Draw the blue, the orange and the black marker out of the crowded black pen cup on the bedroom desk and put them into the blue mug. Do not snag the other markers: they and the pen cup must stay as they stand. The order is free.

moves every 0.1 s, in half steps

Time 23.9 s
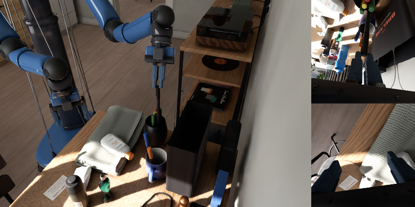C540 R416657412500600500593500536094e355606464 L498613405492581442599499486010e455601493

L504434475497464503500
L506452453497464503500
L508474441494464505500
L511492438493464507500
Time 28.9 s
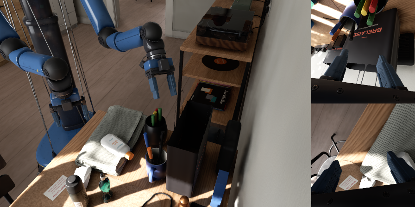C540 R416657412500600500593500536094e355606464 L505627408519575436588515544059e445612502

done
